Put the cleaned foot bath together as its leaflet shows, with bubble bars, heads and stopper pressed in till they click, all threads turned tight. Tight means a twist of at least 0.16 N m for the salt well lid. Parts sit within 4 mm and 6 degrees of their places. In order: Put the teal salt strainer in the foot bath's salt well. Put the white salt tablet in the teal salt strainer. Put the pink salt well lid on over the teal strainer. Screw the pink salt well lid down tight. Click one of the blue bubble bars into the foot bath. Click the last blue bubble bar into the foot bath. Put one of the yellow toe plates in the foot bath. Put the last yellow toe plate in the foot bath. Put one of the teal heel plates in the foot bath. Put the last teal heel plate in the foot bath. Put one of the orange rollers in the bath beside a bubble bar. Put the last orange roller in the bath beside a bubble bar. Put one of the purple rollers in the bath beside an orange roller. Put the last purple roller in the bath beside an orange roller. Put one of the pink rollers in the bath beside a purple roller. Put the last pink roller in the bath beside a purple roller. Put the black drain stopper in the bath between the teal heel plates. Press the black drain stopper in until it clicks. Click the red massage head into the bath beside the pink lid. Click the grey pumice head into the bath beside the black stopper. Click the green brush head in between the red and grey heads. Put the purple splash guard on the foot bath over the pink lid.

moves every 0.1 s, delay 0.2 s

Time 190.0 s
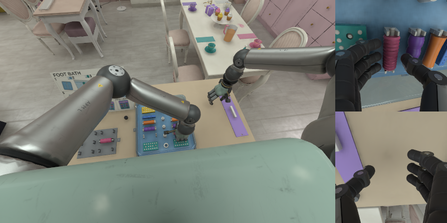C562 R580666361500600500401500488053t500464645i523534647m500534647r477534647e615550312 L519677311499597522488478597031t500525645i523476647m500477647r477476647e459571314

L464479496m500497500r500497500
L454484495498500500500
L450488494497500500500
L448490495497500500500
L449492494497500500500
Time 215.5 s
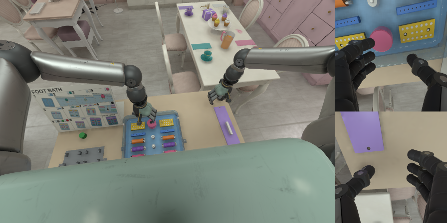C562 R580665361500600500401500488053t500464645i523534647m500534647r477534647e616550311 L470656326500600500401500514052t500535645i523466647m500466647r477466647e405552311

L488502516
L481504524
L476505530
L473508534
L471513537
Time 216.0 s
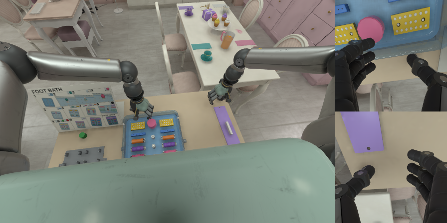C562 R580665361500600500401500488053t500464645i523534647m500534647r477534647e616550311 L463658336500600500401500514052t500535645i523466647m500466647r477466647e402552310

L472519537e505506502
L475525533
L480531525
L486534516
L492528508
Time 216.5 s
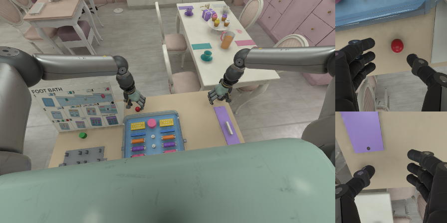C562 R580665361500600500401500488053t500464645i523534647m500534647r477534647e616550311 L450668354500600500401500514052t500535645i523466647m500466647r477466647e403555310

L497522502
L499512499
hold
hold
hold
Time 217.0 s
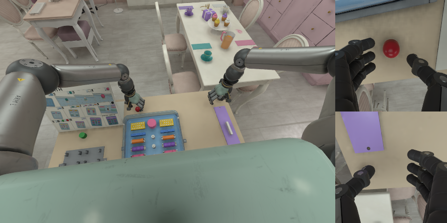C562 R580665361500600500401500488053t500464645i523534647m500534647r477534647e616550311 L447680357500600500401500514052t500535645i523466647m500466647r477466647e408564311

L500506501
L500514503
L499517502
L499515501500501500500t500498500i500502500m500502500r500502500
L500512499t500499500i500501500m500501500r500501500
L499509498t500495499i500503499m500502499r500503499
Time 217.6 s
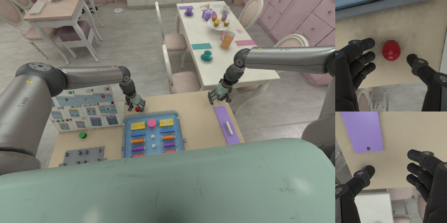C562 R580665361500600500401500488053t500464645i523534647m500534647r477534647e616550311 L447685359500600500401500513052t500535645i523466647m500466647r477466647e410568311

L499505498t500499500i500502500m500501500r500502500
Lt500499500i500501500r500501500
Lt500496499i500502500m500502500r500503500
Lt500492498i500504499m500505499r500504499
Lt500490498i500505499m500505499r500505499
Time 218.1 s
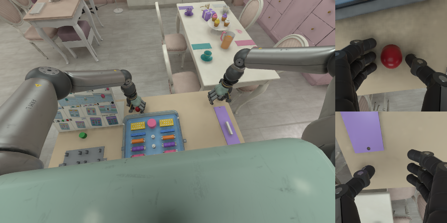C562 R580665361500600500401500488053t500464645i523534647m500534647r477534647e616550311 L447690359500600500401500514047t500533645i523468647m500468646r477468647e412571311

Lt500492498i500505499m500505499r500505499
Lt500493499i500505500m500505500r500505500
Lt500503502i500499501m500499501r500499501
Li500501501m500498501r500501501
Lt500504502i500504501r500504501
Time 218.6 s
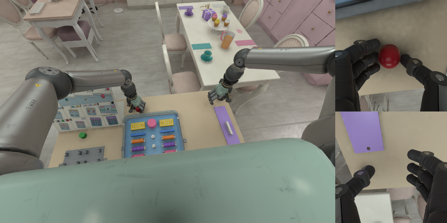C562 R580665361500600500401500488053t500464645i523534647m500534647r477534647e616550311 L447690359500600500401500514033t500523643i523475646m500473646r477475646e413571311

hold
Li500505500r500505500
Lt500498500i500501500m500501500r500501500
Lt500493498i500502499m500504499r500502499
Lt500490497i500504498m500506499r500504498
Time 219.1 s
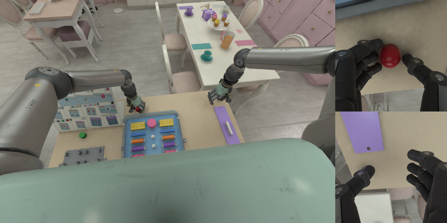C562 R580665361500600500401500488053t500464645i523534647m500534647r477534647e616550311 L447690359500600500401500514038t500527645i523479647m500471647r477478647e412571311

Lt500490497m500506499
R500499500 L500497499i500503499r500503499
R504501504 L500489498t500494499i500502500m500506499r500502500
R509504510 L499480498m500508499
R515507516 L500469497500499500500i500503500e492479502
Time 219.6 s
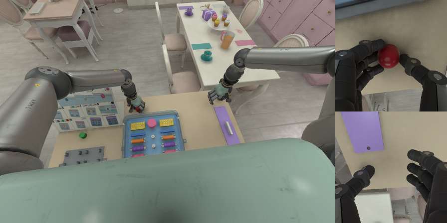C562 R581665361500600500401500488053t500464645i523534647m500534647r477534647e616550311 L447689359500600500401500514031t500521643i523482645m500473646r477482645e412570311

R520510521 L503458494t500494498m500509498r500502500
R523513526 L506453488t500493498
R525515528 L509454482500499500500
R523515526 L514460473
R520515522 L519469464499499500500e493482498
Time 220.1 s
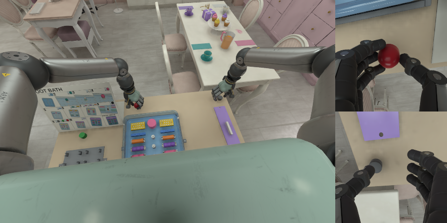C562 R593672374500600499401500488053t500464645i523534647m500534647r477534647e610555316 L450666354500600501401500513030t500521644i523483646m500473647r477484645e403556310

R512514514 L523482458499499500500
R506513507 L525492455499499500500
R502507502 L526501453499498500500
L526506453
R499499498 L525509454
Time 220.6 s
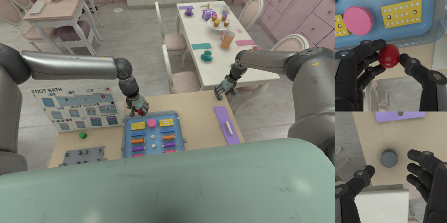C562 R600680382500600499401500488053t500464645i523534647m500534647r477534647e602562320 L461657334500600500401500511030t500521644i523483646m500473647r477485645e400551309

L525511453499499500500e517513507
Re498506500 L523511457e520513507
L520512462e519515506
L514514473
L507514485
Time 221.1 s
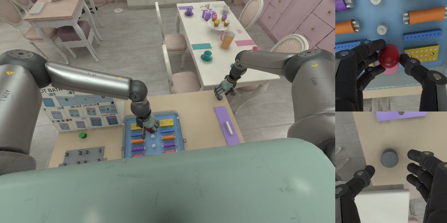C562 R599680382500600500401500488053t500464645i523534647m500534647r477534647e602563320 L475663310500600500400500509030t500521644i523483646m500473647r477485645e408558312

L502509493
L500502498i500503499m500509498
hold
hold
L498507501501500499500t500491498i500504499m500510498r500502500
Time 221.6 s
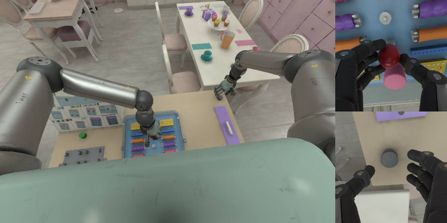C562 R599680382500600500401500488053t500464645i523534647m500534647r477534647e602564320 L478668305500600500400500509030t500521644i523483646m500473647r477485645e413564313

L497513503502500499500t500485495i500507498m500514497r500505499
L496512502t500488496i500506498m500512497r500503499
L498508500m500513496
L499506499t500490497m500513497
L499505499t500491497i500504498m500512497r500499500
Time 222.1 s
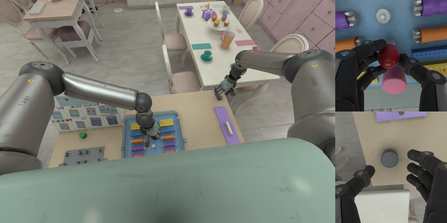C562 R599680382500600500401500488053t500464645i523534647m500534647r477534647e602564320 L477673306500600501400500509030t500520644i523484646m500473647r477488644e412567312

L499504499501500500500t500492498i500504499r500499501
L499505499t500489497i500505499m500513497r500500501
L498507499t500483494i500509498m500516496r500504499
L497507499t500481492i500510497m500517495r500506498
L497506499m500518495
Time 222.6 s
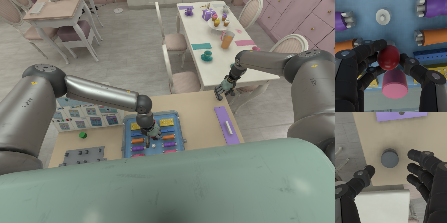C562 R599680382500600500401500488053t500464645i523534647m500534647r477534647e602564320 L477676306501600502400500509027t500519644i523485645m500473647r477488645e412569312

L498506500t500482492i500509496m500521494r500504498
L499506500r500502499
Lt500482493i500510497m500522494
L499501500
L498498500
